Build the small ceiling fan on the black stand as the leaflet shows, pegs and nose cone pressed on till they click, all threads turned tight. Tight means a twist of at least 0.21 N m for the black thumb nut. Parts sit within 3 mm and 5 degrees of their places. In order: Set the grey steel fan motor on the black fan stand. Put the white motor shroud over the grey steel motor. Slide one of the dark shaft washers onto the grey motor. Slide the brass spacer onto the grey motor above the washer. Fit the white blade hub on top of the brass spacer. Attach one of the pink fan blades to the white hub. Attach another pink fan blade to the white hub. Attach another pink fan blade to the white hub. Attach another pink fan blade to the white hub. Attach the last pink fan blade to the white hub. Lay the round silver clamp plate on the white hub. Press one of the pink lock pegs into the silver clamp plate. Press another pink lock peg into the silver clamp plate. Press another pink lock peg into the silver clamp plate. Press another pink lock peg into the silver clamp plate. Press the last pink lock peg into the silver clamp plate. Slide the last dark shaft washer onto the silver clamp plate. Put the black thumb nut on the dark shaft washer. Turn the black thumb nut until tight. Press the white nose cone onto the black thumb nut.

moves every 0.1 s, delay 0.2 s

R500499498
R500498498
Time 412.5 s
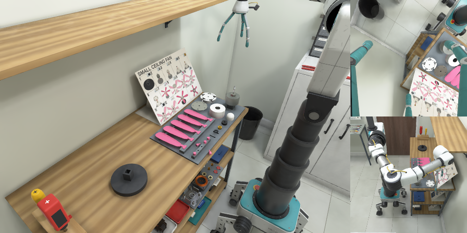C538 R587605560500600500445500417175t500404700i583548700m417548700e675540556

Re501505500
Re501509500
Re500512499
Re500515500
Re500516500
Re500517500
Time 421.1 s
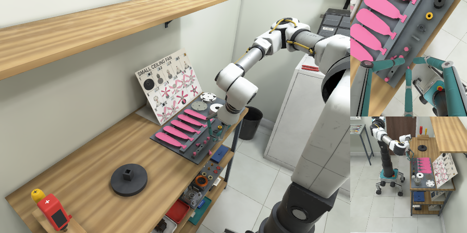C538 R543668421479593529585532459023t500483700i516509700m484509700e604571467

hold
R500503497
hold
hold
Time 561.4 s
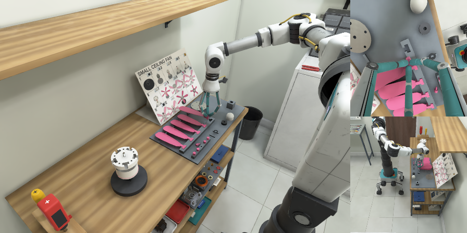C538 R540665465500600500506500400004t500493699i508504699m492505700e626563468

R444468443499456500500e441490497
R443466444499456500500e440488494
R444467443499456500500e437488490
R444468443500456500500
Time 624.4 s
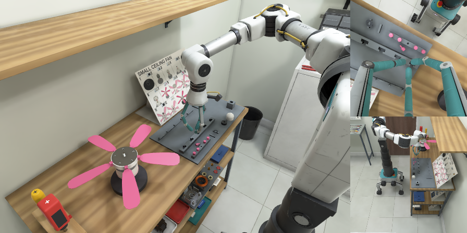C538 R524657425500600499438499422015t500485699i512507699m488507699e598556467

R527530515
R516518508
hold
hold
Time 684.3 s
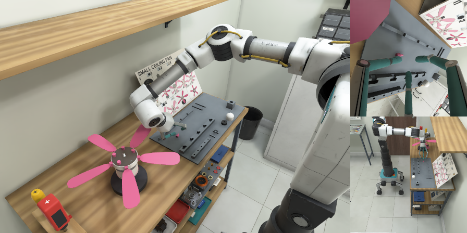C538 R503669441530572562542431560036t500476700i521512699m479512700e542564435

hold
hold
R500500498500498499500
hold
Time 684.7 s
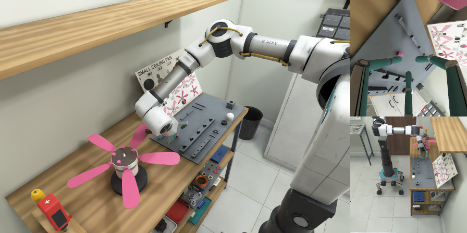C538 R503670441522570568522429567036t500476700i521512699m479512700e542562434

hold
hold
Rt500510499i496498500m504498500
Rt500515496
Rt500514496
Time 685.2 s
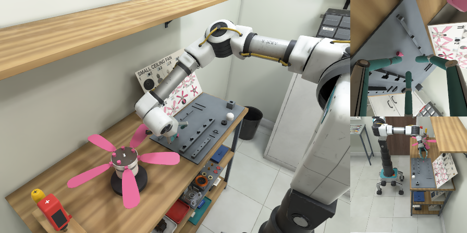C538 R503670441522570568521429567033t500478700i521512699m480512700e542562433

Rt500514495i499499500
Rt500514494
Rt500514494
Rt500513493
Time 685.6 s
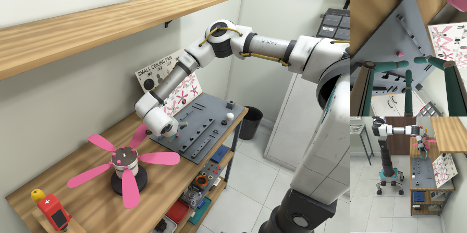C538 R503670441522570568521429567016t500497694i518510699m482510699e542562433

Rt500513493
Rt500513492
Rt500511494
Rt500509495
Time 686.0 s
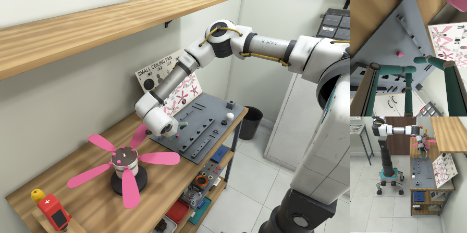C538 R503670441522570568521429567024t500515684i518510699m482510699e542562433

Rt500508496
Rt500508496
Rt500508496
R500500499500499500500
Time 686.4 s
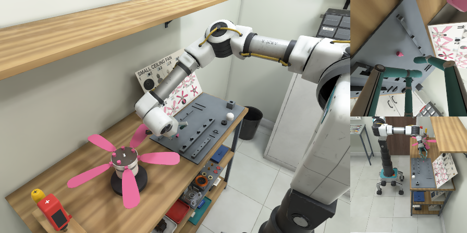C538 R503670441522570568521429567034t500530677i518510699m482510699e542562433

R501503498500496500500t500505497
R502508498500493500500
R502513498500493500500t500502499
R502518498500494500500
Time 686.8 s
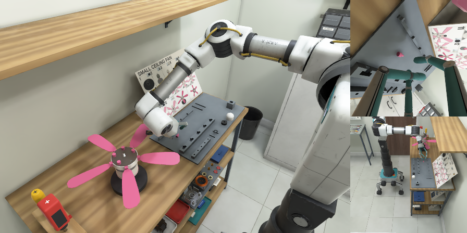C538 R503671441520570568520429568038t500536673i518510699m482510699e542562434

R501522499
R500523499e500522499
R500521499e503525501
R500519498e504524502
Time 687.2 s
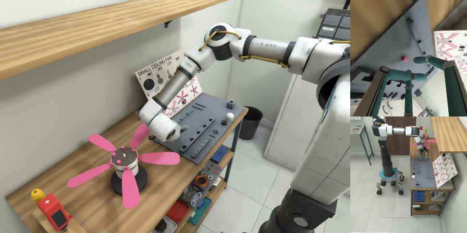C538 R503677441516570569516429569039t500537673i518510699m482510699e541564433

R501512499e504517502
hold
hold
hold
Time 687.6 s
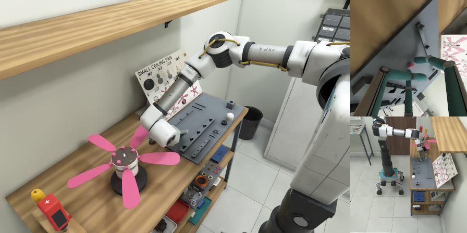C538 R503683441516571569516429569039t500537673i518510699m483510699e542571433

R500499499
hold
Ri496498501m504498501
hold
Ri495497500m505497500
Ri495497499m505497499
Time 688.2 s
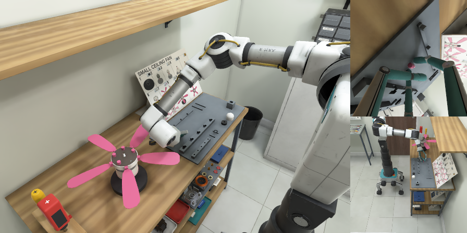C538 R503683441516571569516429569035t500537673i515509700m485509700e542572434

Ri495497499m505497499
Ri494496499m506496499
Rm506495498
Ri494496499m507495498
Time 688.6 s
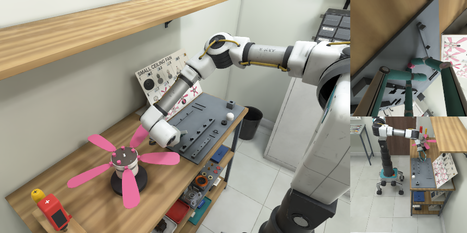C538 R503683441516570569516429569030t500537673i512507700m488507700e542572434

Ri493496498m508495497
hold
Ri492496497m508496497
Ri492497497
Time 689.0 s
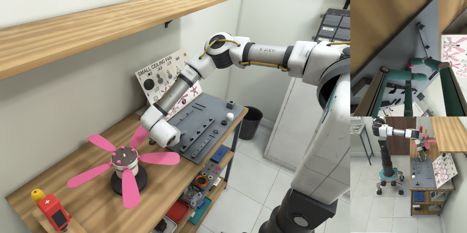C538 R503682441516570569516429569028t500537673i511506700m489506700e542572434

Ri491497497m509497497
hold
hold
R500496499
R500490499
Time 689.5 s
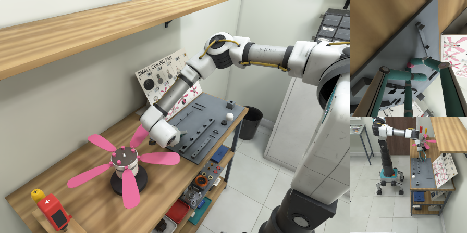C538 R503682441516570569516429569028t500537673i511506700m489505700e542572433

R501482498497500501500
R504475496494500502500
R510476491483499505500
R515479485472499508500
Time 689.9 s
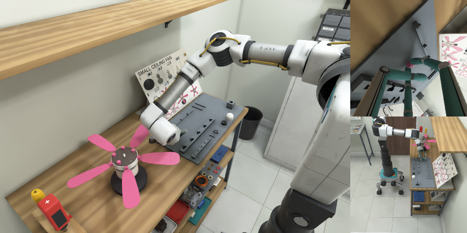C538 R503679440515572567516431570027t500537673i511504700m489504700e544569436

R520483481463498511500
R522485478457498513500
R523487477455498514500
R523489477453498515500
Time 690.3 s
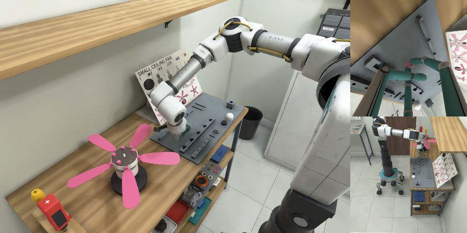C538 R508675433507592539519460590027t500537673i511504700m489504700e563562453

R523491477453498515500
R522492478453498515500
R522493478453498515500
R521495479454498515500
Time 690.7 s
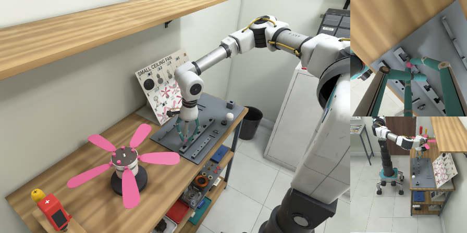C538 R514673424494600495519506598027t500537673i511504700m489504700e587565464

R520497481456498515500
R518500484461499514500
R513507489472500510500
R507512493483500507500
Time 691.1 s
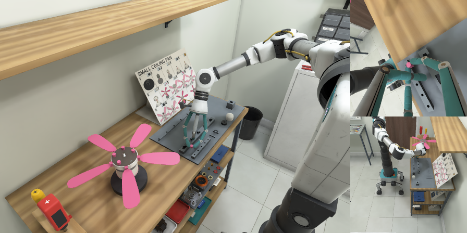C538 R521670413481581444511559580027t500537673i511504700m489504700e617581467

R503511495e506512497
R501507497
hold
hold
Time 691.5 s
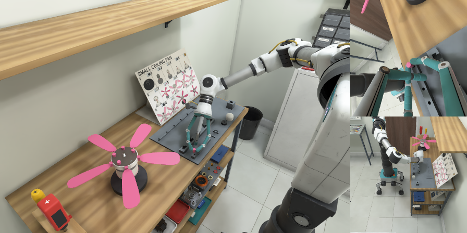C538 R522673411476570433508570571027t500537673i511504700m489504700e621587465

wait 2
R501501498499500498500
R502502497
R501504497499500498500
R501504497
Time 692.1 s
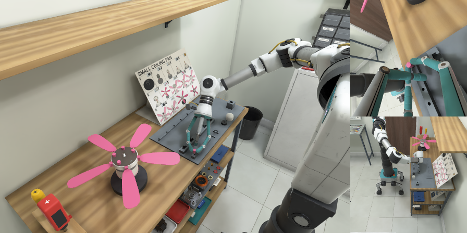C538 R522673411476570432508571570027t500537673i511504700m489504700e621587465

R501504498500500499500
R501503498
R500504499
R500504499
